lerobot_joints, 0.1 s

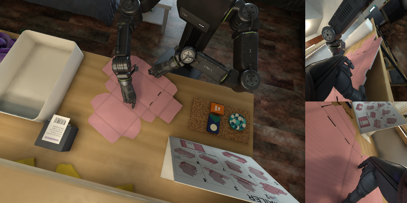R joints 82 9 -83 48 90 -50 -40, 685 11 10, 25 -9 -96, 35 94 1, 59, tips 8 -10 103, 9 87 104, 5 36 59, -8 34 52, -18 34 47. L joints 70 43 -78 125 38 -61 53, 487 30 40, 21 -15 -97, -79 55 -26, 33, tips 15 -7 92, 13 -70 92, 5 -36 63, -8 -34 55, -18 -33 50. Torso joints 544. Base. Camera 815 220 711, -28 -15 -95, -63 77 6
{"right_j1.pos": 81.8, "right_j2.pos": 9.0, "right_j3.pos": -83.4, "right_j4.pos": 48.0, "right_j5.pos": 90.3, "right_j6.pos": -49.6, "right_j7.pos": -40.0, "right_grip.pos": 74, "right_thumb_x.pos": 7.9, "right_thumb_y.pos": -10.0, "right_thumb_z.pos": 102.8, "right_index_x.pos": 9.3, "right_index_y.pos": 87.3, "right_index_z.pos": 103.9, "right_middle_x.pos": 5.4, "right_middle_y.pos": 36.4, "right_middle_z.pos": 58.9, "right_ring_x.pos": -8.3, "right_ring_y.pos": 34.1, "right_ring_z.pos": 52.3, "right_little_x.pos": -18.2, "right_little_y.pos": 33.7, "right_little_z.pos": 47.2, "left_j1.pos": 70.3, "left_j2.pos": 43.0, "left_j3.pos": -78.1, "left_j4.pos": 124.9, "left_j5.pos": 38.0, "left_j6.pos": -61.3, "left_j7.pos": 53.2, "left_grip.pos": 41, "left_thumb_x.pos": 14.8, "left_thumb_y.pos": -7.2, "left_thumb_z.pos": 91.7, "left_index_x.pos": 12.7, "left_index_y.pos": -69.6, "left_index_z.pos": 91.5, "left_middle_x.pos": 5.1, "left_middle_y.pos": -36.5, "left_middle_z.pos": 62.6, "left_ring_x.pos": -8.3, "left_ring_y.pos": -33.6, "left_ring_z.pos": 55.5, "left_little_x.pos": -18.2, "left_little_y.pos": -32.8, "left_little_z.pos": 50.2, "t1.pos": 544.3, "forward.pos": 0.0, "left.pos": 0.0, "turn_left.pos": 0.0}

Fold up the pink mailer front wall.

{"right_j1.pos": 80.9, "right_j2.pos": 8.3, "right_j3.pos": -83.1, "right_j4.pos": 46.1, "right_j5.pos": 91.0, "right_j6.pos": -49.5, "right_j7.pos": -41.9, "right_grip.pos": 69, "right_thumb_x.pos": 12.5, "right_thumb_y.pos": -6.6, "right_thumb_z.pos": 104.0, "right_index_x.pos": 12.4, "right_index_y.pos": 86.2, "right_index_z.pos": 104.9, "right_middle_x.pos": 5.4, "right_middle_y.pos": 36.4, "right_middle_z.pos": 60.4, "right_ring_x.pos": -8.3, "right_ring_y.pos": 34.1, "right_ring_z.pos": 52.5, "right_little_x.pos": -18.1, "right_little_y.pos": 32.7, "right_little_z.pos": 48.0, "left_j1.pos": 76.6, "left_j2.pos": 41.9, "left_j3.pos": -75.4, "left_j4.pos": 121.7, "left_j5.pos": 47.4, "left_j6.pos": -62.6, "left_j7.pos": 49.1, "left_grip.pos": 23, "left_thumb_x.pos": 9.8, "left_thumb_y.pos": -11.9, "left_thumb_z.pos": 89.7, "left_index_x.pos": 12.4, "left_index_y.pos": -69.6, "left_index_z.pos": 91.5, "left_middle_x.pos": 5.7, "left_middle_y.pos": -36.4, "left_middle_z.pos": 62.0, "left_ring_x.pos": -8.3, "left_ring_y.pos": -33.6, "left_ring_z.pos": 55.6, "left_little_x.pos": -18.0, "left_little_y.pos": -32.8, "left_little_z.pos": 50.3, "t1.pos": 543.0, "forward.pos": 0.1, "left.pos": -0.2, "turn_left.pos": 0.0}
